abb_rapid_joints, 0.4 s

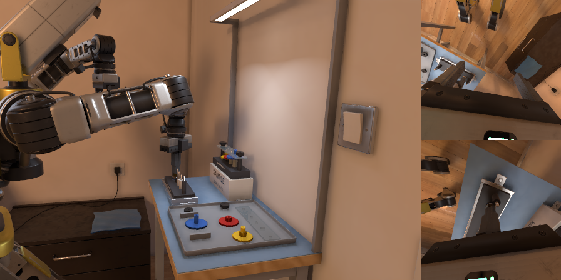R joints 102 3 -111 70 -71 76 -43, 491 20 863, 1 1 -100, 97 26 1, 0. L joints 129 44 -90 121 -52 98 -100, 290 137 1064, 0 0 -100, 0 100 0, 110. Torso joints 322. Base. Camera -40 -886 1168, 59 79 -18, 80 -59 3
T_ROB_R: MoveAbsJ [102.4,3.2,-110.6,69.9,-71.2,75.8,-42.8], vmax, fine, tool0;
T_ROB_R: g_MoveTo 0.0;
T_ROB_L: MoveAbsJ [129.3,43.7,-90.3,121.1,-51.6,97.8,-99.9], vmax, fine, tool0;
T_ROB_L: g_MoveTo 110.0;
Set_torso [322.3];
Set_base [0.0,0.0,0.0];

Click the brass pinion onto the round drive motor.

T_ROB_R: MoveAbsJ [103.5,3.8,-110.0,70.6,-70.6,77.0,-42.8], vmax, fine, tool0;
T_ROB_L: MoveAbsJ [129.4,43.7,-90.2,121.0,-51.4,97.9,-99.9], vmax, fine, tool0;
Set_base [-0.1,0.0,0.0];
